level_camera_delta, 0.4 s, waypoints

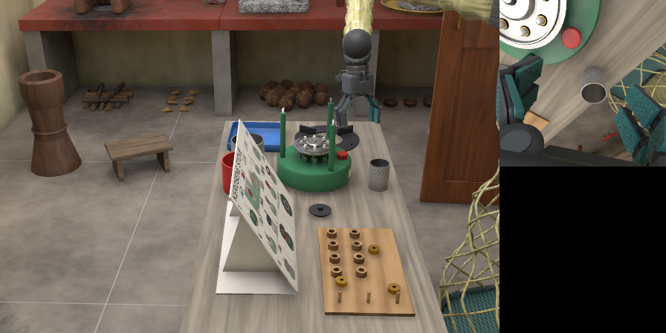R 311 751 1698, 5 99 -16, 94 1 33, 95. Camera 943, -1 47 88, 100 2 0

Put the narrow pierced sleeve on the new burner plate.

R563552444519498506501
